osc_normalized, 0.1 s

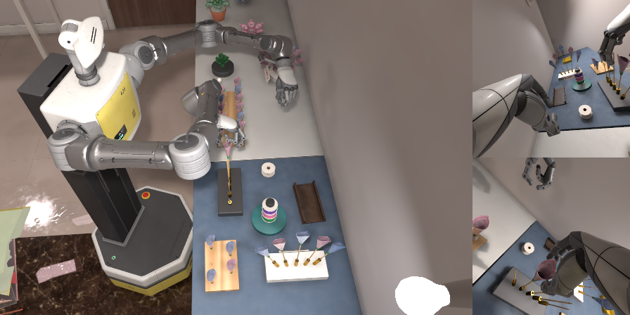R 474 117 238, 6 -18 -98, 95 32 0, 47, tips 13 19 134, 26 82 136, 7 82 135, -11 43 71. L 621 366 244, -4 -34 -94, -64 73 -24, 4, tips 17 -36 122, 18 -65 124, 7 -47 80, -11 -44 71. Base. Camera 811 -779 1397, -20 57 -79, 96 29 -3

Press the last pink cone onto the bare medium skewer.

[0.020, -0.065, 0.001, 0.009, 0.003, 0.001, 0.10, 0.000, 0.000, 0.000, 0.000, 0.000, 0.000, 0.000, 0.000, 0.000, 0.000, 0.000, 0.000, 0.000, 0.000, 0.000, 0.000, 0.000, 0.000, 0.92, 0.000, 0.000, 0.000, 0.000, 0.000, 0.000, 0.000, 0.000, 0.000, 0.000, 0.000, 0.000, 0.000, 0.000, 0.000]
